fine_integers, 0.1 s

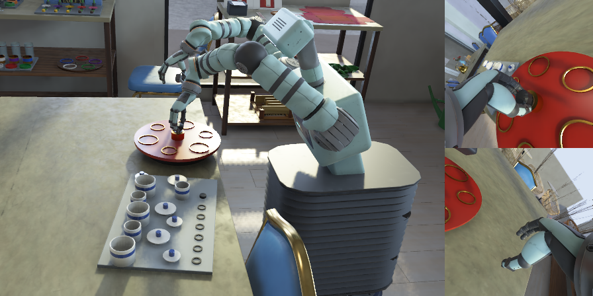R 558 -333 151, 0 0 -100, 100 9 0, 57, tips 13 4 105, 17 74 105, 3 74 105. L 558 -72 90, 0 0 -100, -59 -81 0, 27, tips 12 -18 105, 17 -58 105, 3 -56 106. Base. Camera 676 1303 765, -17 -86 -48, -99 16 7
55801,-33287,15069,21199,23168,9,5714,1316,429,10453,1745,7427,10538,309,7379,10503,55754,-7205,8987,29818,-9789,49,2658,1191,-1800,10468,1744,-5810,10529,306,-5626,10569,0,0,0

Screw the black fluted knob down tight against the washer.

55783,-33333,15059,21202,23168,5,5740,1320,355,10449,1743,7408,10538,313,7413,10505,55728,-7270,8935,29797,-9869,31,933,1388,-3760,9963,1745,-4851,10277,406,-5119,10315,2,-7,-3
